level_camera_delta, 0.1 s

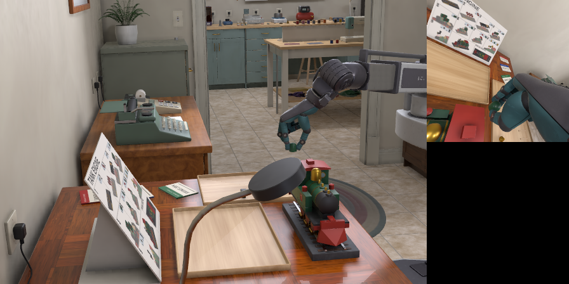R 210 441 1545, -1 100 1, -95 -1 32, 13, tips 15 32 121, 23 61 123, 6 61 123, -8 29 64, -17 31 56. Base. Camera 659, -1 26 96, 100 3 0

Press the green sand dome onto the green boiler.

R519496456499482501487t502518493i499492498m500490496r500500499l500500501 B500500500
